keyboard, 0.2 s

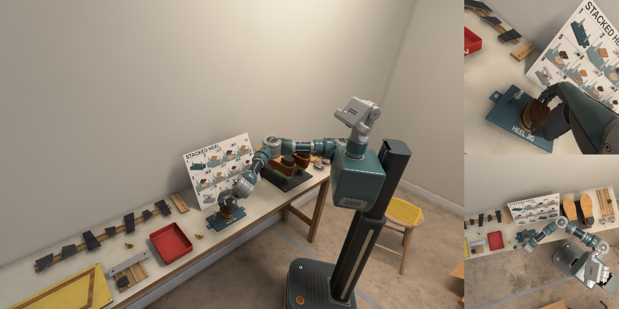R -19 877 898, 0 100 0, -60 0 80, 46, tips 15 16 124, 24 76 126, 6 77 125, -10 43 56, -22 42 51. Base. Camera 937, 1 53 85, 100 -1 0

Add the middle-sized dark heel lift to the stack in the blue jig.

> f8 x15
